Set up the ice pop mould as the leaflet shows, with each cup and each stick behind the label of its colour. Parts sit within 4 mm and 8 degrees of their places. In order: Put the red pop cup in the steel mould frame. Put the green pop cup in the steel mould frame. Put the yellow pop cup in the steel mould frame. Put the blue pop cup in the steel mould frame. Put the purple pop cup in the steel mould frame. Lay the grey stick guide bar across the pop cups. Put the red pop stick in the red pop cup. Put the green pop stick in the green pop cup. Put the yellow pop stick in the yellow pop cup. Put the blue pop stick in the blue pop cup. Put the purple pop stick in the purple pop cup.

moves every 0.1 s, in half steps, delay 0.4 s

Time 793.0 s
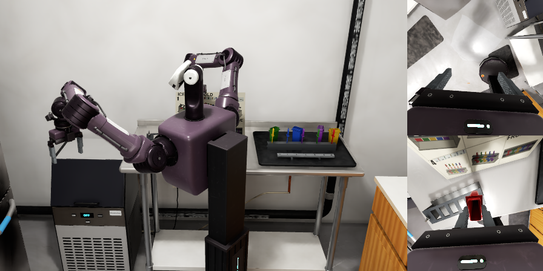C525 R485698776500600500598500482029e535618724 L359689614497600499564502577110e403612565

B504506538
B502504527
R508504509 L512492517 B501502516
hold
L490502513
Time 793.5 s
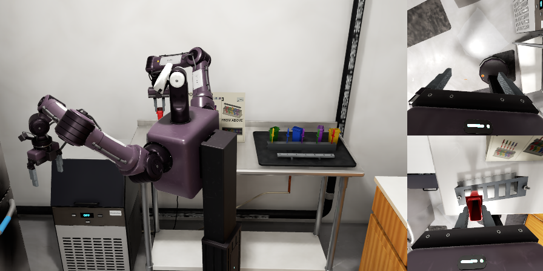C525 R439698766502600500600498504029e504619727 L352692580499600499545501589110e412612541

R486502505
hold
hold
hold
hold
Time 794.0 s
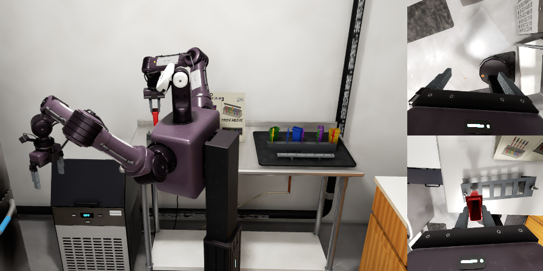C525 R435699764501600500600499508029e498619727 L355691575498600498542502591110e415612536

hold
hold
hold
R507520508502500501500 L506502505
R510538510 L508502503
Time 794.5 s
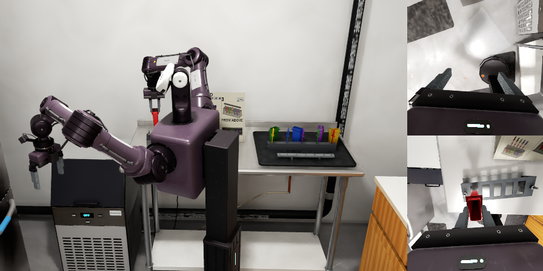C525 R435698764501600500600499508029e498619727 L355691575498600498542502591110e415612536

R501540511
R495536509
R492532507499498502500
R492524504
R493512502
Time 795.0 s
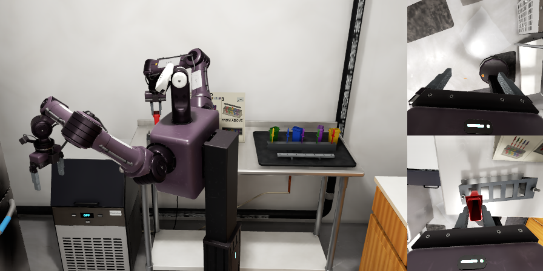C525 R436703765501600501600499508029e500621729 L356691574498600498542502591110e415612535

hold
R495502503
hold
hold
hold
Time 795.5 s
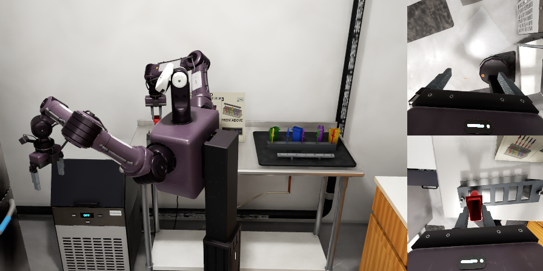C525 R436709765500600501600500509029e500624731 L356691574498600498542502591110e415612535

R487510500
R482522496
R484540498
R490554503
R495560503
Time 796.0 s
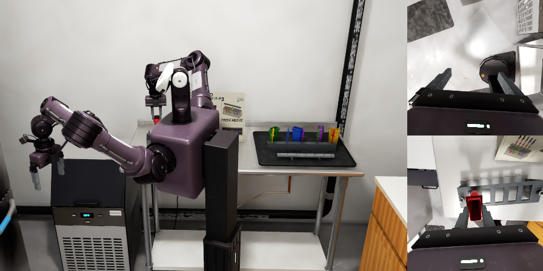C525 R436710766500600501600500509029e500624731 L356691574498600498542502591110e415612535

R496560505
R495552503
R493542502
R493534502
R495528503
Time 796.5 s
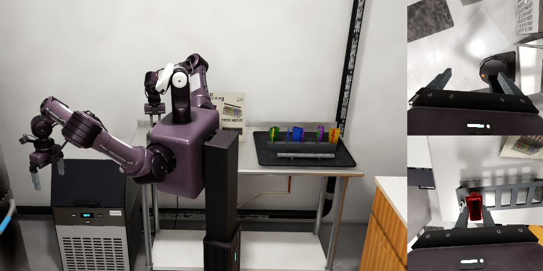C525 R434722765500600501600499509029e498628734 L356691574498600498542502591110e415612535

R495524503
R495522503497500500510
R495516503
hold
hold
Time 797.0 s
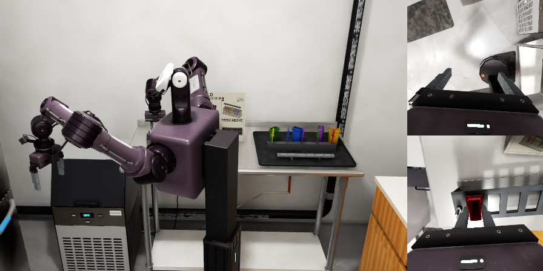C525 R435731765500600501600500509029e496633736 L356691574498600498542502591110e415612535

hold
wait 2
R493486502
R493468502497504500513
R495450503499516502500
R498444503497530500500
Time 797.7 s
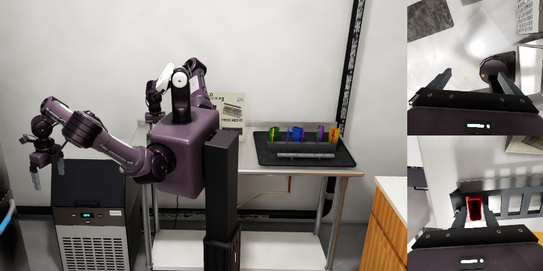C525 R435734765500600501600500509039e496634736 L356691574498600498542502591110e415612535

R503450505497540500500
R508464509497542500500
R511482511497534500500
R511494511497524500500
R504500508497512500500
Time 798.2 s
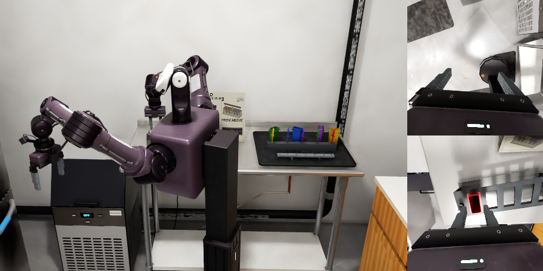C525 R435723765500600501600500497046e498630735 L356691574498600498542502591110e415612535

R496502505
hold
R493504502499500502500
hold
R495502503
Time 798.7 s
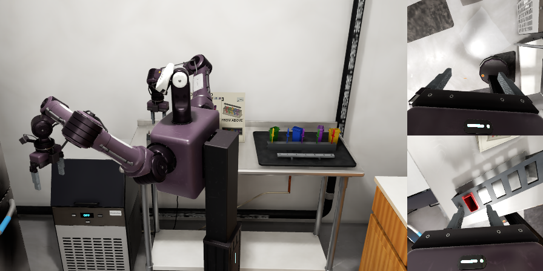C525 R439717766500600500595500470052e502630735 L356691574498600498542502591110e415612535

hold
hold
B498498498
B493492491
B487484481
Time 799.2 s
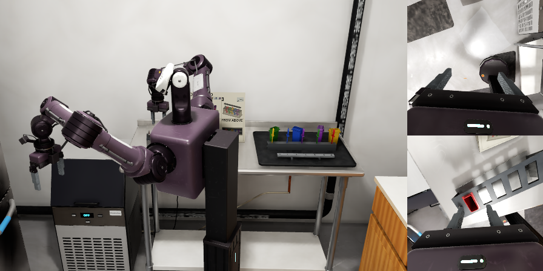C525 R439718766500600500595500470052e503630735 L356691574498600498542502591110e415612535

B479476470
B472469461
B466463454
L505496514 B462458449
B459454444
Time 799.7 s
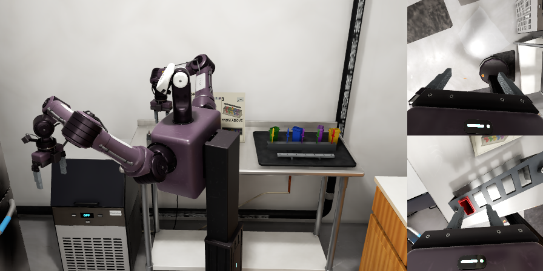C525 R446717769500600501595500468052e510630736 L358692579499600499544502590110e417612539

B457453441
B455452440
R495502503 B456453441
L502498501 B459454441
L489506501 B463456444
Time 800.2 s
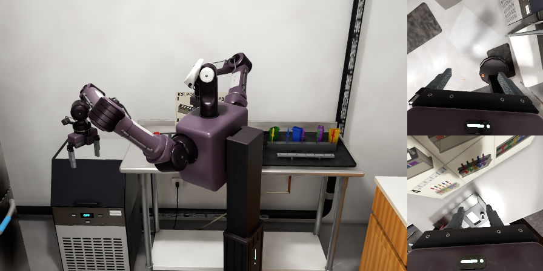C525 R503718786500600500587500451052e559630742 L382691616498600498560502580110e432612565

B467460450
L461522508 B474467456
B483477464
B489487477
R452504513 B493494491
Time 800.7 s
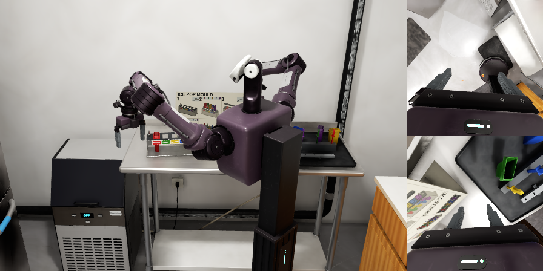C525 R577717791498600501575502433052e616629737 L423688650497600500576503565110e455613591

R479526504493502489500 L455512503
R517546498489504489500 L482506501
R545568492485504486500
R550578491483504486500 L509500507496498499500
R542574492484504488500 L505502506
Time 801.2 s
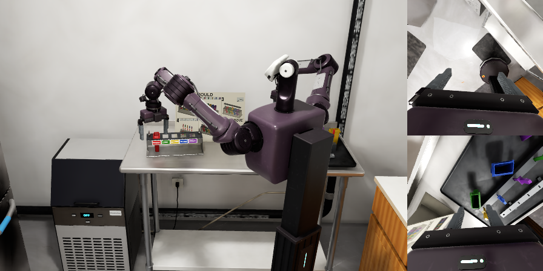C525 R606712791495600504567507426052e636626733 L441690668497600500583503556110e465615610

R531564493 L495508503
R525558491487504487500 L488516499495496496500
R524556488 L490518497494496495500
R526554490 L494518498
R528554494487502490500
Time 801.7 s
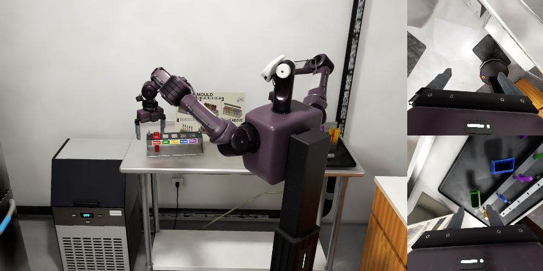C525 R606715790498600502567503426052e634628734 L439689667496600501583503556110e465615609

R518554496489502491500 L494506505497498498500
R512564497490504490500
R512578494
R515584494
R516578495
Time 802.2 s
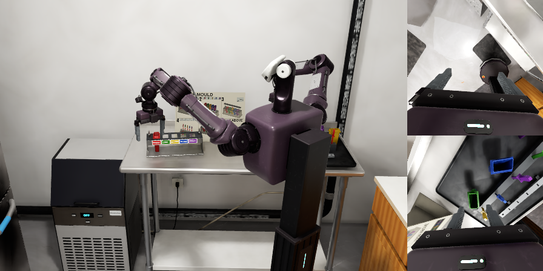C525 R606717789499600501567502426052e633628734 L438690667497600500582503557110e465615610

R520570498 L497512500
R522560497
hold
hold
hold
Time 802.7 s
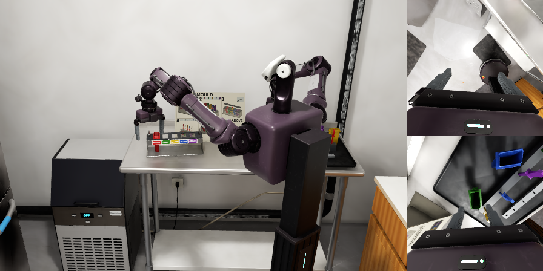C525 R602724789499600501567501426052e631631737 L438690667497600500582502557110e465615610

hold
R527544501
R530546501
R532546497490502490500
R532546497
hold
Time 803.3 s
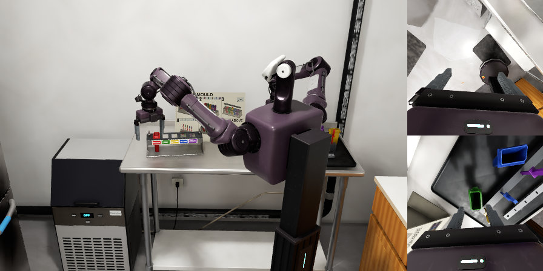C525 R602726789499600501567501426052e631632737 L438690667497600500582502557110e465615610

hold
R527544498
R531556499
R537568501
R536572503
R533572500
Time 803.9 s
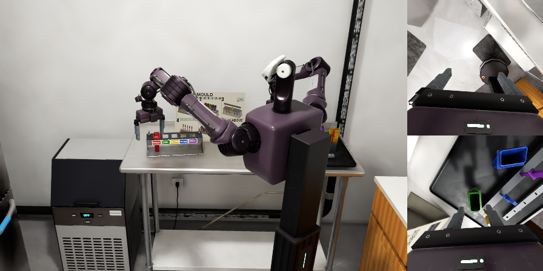C525 R603727789500600500568500426052e631632738 L438690667497600500582502557110e465615610

R531570499
R531566499
R531556499
hold
hold
